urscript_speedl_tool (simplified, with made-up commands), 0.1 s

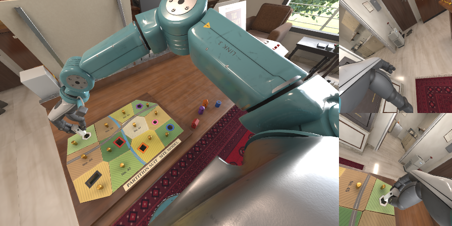R -330 358 212, -1 100 -5, -98 -2 -20, 10, tips 15 34 124, 24 62 126, 6 56 125. L -390 128 -451, 0 100 0, 98 0 -21, 96, tips 15 12 123, 21 -106 124, 4 -106 125. Base. Head -39 52. Camera 437, 0 78 62, 100 0 0

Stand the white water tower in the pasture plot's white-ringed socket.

right: speedl(in_tool([0.002, 0.002, 0.011, 0.00, 0.00, 0.00]), a=5)
right: rq_move(255)
right: set_thumb([0.000, 0.000, 0.000])
right: set_index([-0.004, -0.013, -0.007])
right: set_middle([0.000, 0.000, 0.000])
left: speedl(in_tool([0.000, 0.000, 0.000, 0.00, 0.00, 0.00]), a=5)
left: rq_move(0)
left: set_thumb([0.000, 0.000, 0.000])
left: set_index([0.000, 0.000, 0.000])
left: set_middle([0.000, 0.000, 0.000])
set_base([0.000, 0.000, 0.00])
set_head([0.00, 0.00])
